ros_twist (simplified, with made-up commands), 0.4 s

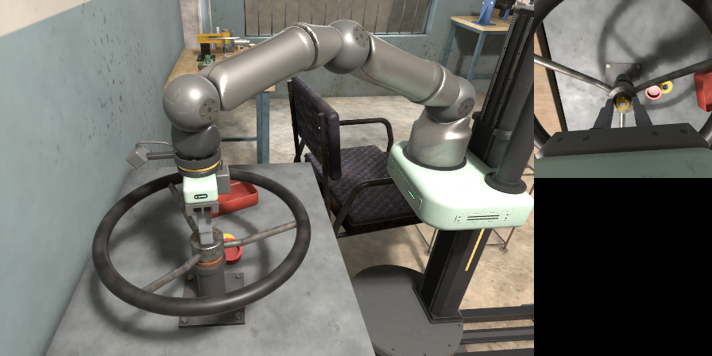R 632 366 181, 0 0 -100, 10 -99 0, 33. Base. Camera 566 852 589, -6 -84 -54, -100 8 0

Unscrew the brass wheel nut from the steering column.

twist: {linear: {x: 0.000, y: -0.001, z: 0.000}, angular: {x: 0.00, y: 0.00, z: -1.47}}
gripper: {position: 0.033}
cmd_vel: {linear: {x: 0.000, y: 0.000}, angular: {z: 0.000}}
